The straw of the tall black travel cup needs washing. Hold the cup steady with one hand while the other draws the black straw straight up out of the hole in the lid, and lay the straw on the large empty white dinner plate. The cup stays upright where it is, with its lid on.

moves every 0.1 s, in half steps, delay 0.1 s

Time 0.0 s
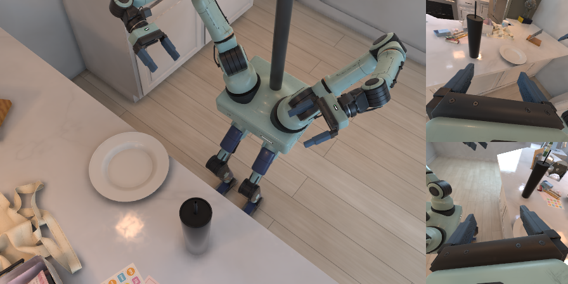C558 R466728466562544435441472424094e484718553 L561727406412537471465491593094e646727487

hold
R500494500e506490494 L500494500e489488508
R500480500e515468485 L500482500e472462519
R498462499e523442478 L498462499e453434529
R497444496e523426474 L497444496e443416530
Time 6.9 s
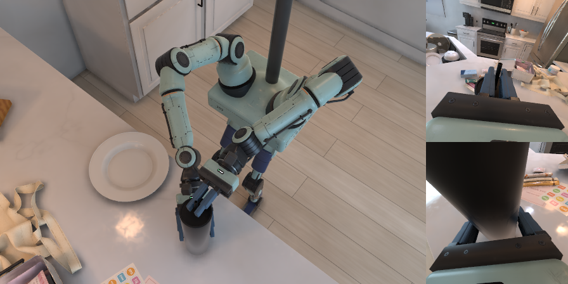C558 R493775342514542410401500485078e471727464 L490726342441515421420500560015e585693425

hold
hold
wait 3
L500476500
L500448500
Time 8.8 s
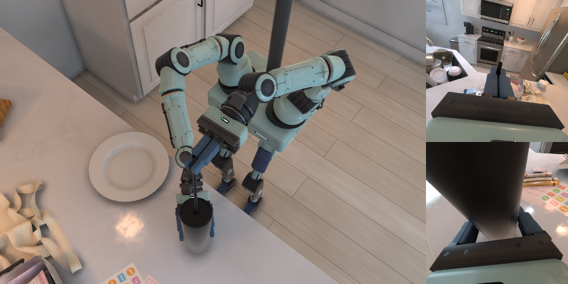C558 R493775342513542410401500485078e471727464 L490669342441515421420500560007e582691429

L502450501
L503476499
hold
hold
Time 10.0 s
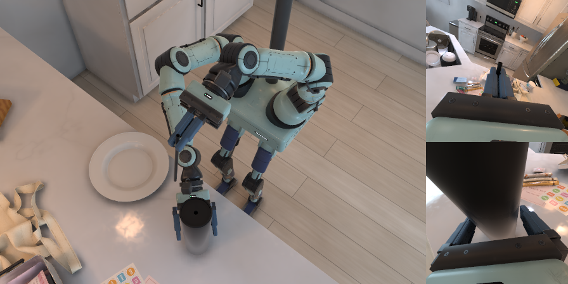C558 R493774344513542410401500485094e469726467 L480667354446529421416477549007e566693429

R477458610 L447576560545484517500
R472456628504500502500 L450588555545484517500
R468458635506498501500 L455594550547484518500
R464464638510498503500 L459604546547484518500
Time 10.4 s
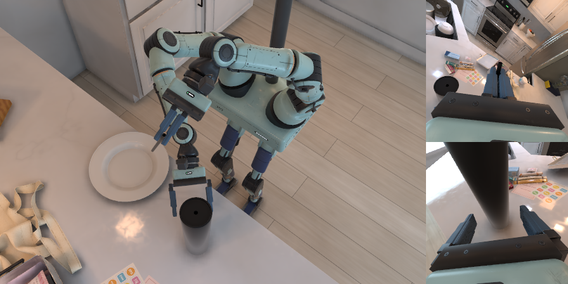C558 R489768360513543411401500486094e461720479 L472679362449541425416460536007e562693430

R460472637511498501500 L461610543547484518500
R455480637511498501500 L464618542545484517500
R450486639511498501500 L467622537545484517500
R445492636511498501500 L470628534545484517500
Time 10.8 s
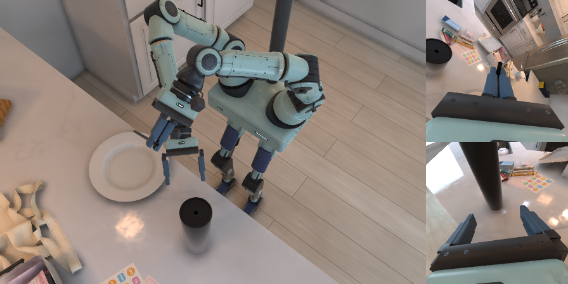C558 R482763383513547413401500485094e461707499 L466697369450554432418445516007e561694429

R440498636512498502500 L472632530546484520500
R437506634513498500500 L476638528546484520500
R435510633513498500500 L480640525547484518500
R432516631512498499500 L480644524545484517500
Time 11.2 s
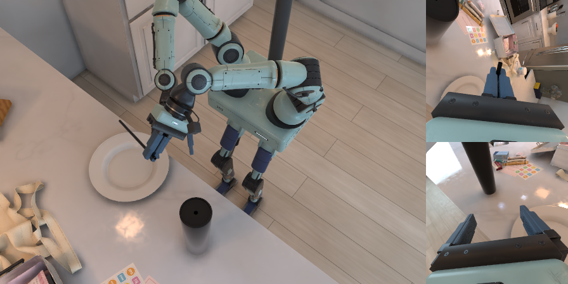C558 R473762405514553416401499484094e468697518 L461718374449565443425435493007e561695427

R431520629511498501500 L482646520545484517500
R427526627511496501500 L485648519545484517500
R426528624511498501500 L487648516547486518500
R425532623511498501500 L490648515545486517500
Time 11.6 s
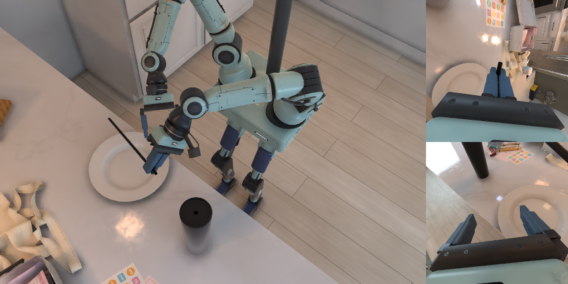C558 R461765425514558420402500482094e481690527 L458742377447572456433432469007e562698424

R426532617511498501500 L492648511541486517500
R435530599510498503500 L493648510528490511500
R450524575508498502500 L494642506
R471514546 L495622504e475528480
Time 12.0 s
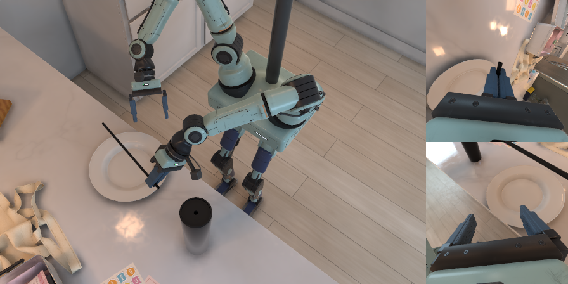C558 R450771443514563424402500481094e485688528 L457766379443576468442435451007e560702418

L498592504502500501500
R494502506 L501554503
L502526501
hold
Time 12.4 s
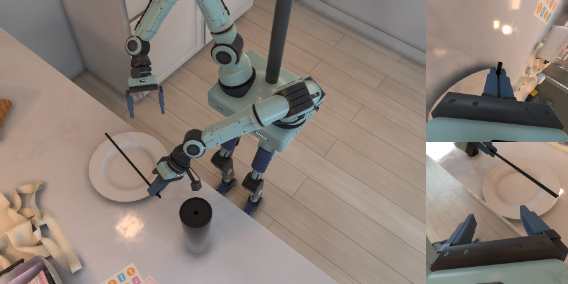C558 R447772447514564425402500481094e485688529 L456781380443576469442436449007e556706415

hold
hold
L502518496
L505534496
L505548496
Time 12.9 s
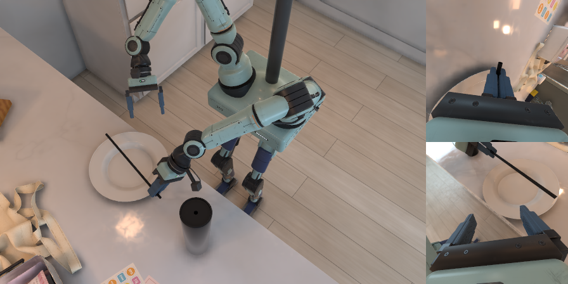C558 R447772447514564425402500481094e485688529 L456782380443576469442436450007e556706415

L505546496498502499500
L504538497
L503530499
L502520501
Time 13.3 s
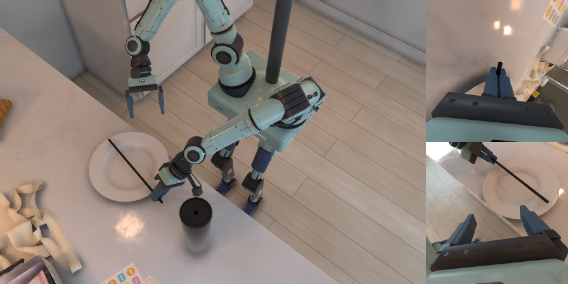C558 R447772447514564425402500481094e485688529 L457789379443576468442436450007e553708415

hold
hold
hold
L500500500500500500511
